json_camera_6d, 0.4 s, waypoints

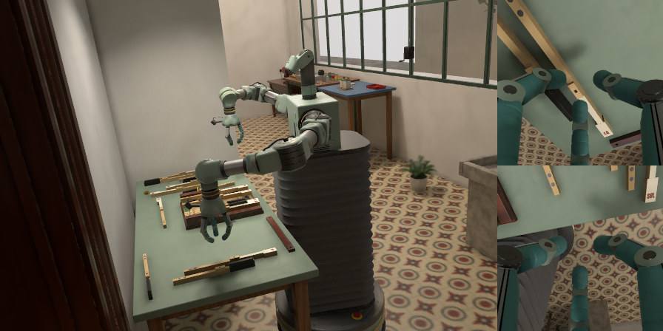R -78 -125 2156, 12 94 31, 45 -33 83, 32, tips 0 -24 147, 20 12 147, -21 12 146. L -109 245 1434, 11 94 32, -25 -29 93, 32, tips 0 24 147, 21 -12 147, -21 -12 147. Base. Camera 771, -12 -94 -31
{"right": {"position": [-0.078, -0.125, 2.156], "rotation": [-0.885, -0.047, 0.464, 0.452, -0.332, 0.828], "gripper": 0.032, "thumb": [0.000, -0.024, 0.147], "index": [0.020, 0.012, 0.147], "middle": [-0.021, 0.012, 0.146]}, "left": {"position": [-0.109, 0.245, 1.434], "rotation": [-0.963, 0.184, -0.199, -0.246, -0.287, 0.926], "gripper": 0.032, "thumb": [0.000, 0.024, 0.147], "index": [0.021, -0.012, 0.147], "middle": [-0.021, -0.012, 0.147]}, "base": [0.000, 0.000, 0.000]}

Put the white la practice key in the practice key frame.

{"right": {"position": [-0.079, -0.125, 2.156], "rotation": [-0.885, -0.046, 0.464, 0.452, -0.331, 0.828], "gripper": 0.032, "thumb": [0.000, -0.024, 0.146], "index": [0.021, 0.012, 0.147], "middle": [-0.021, 0.012, 0.147]}, "left": {"position": [-0.100, 0.307, 1.416], "rotation": [-0.963, 0.182, -0.198, -0.244, -0.279, 0.929], "gripper": 0.033, "thumb": [0.000, 0.024, 0.147], "index": [0.021, -0.013, 0.147], "middle": [-0.021, -0.012, 0.147]}, "base": [0.000, 0.000, 0.001]}
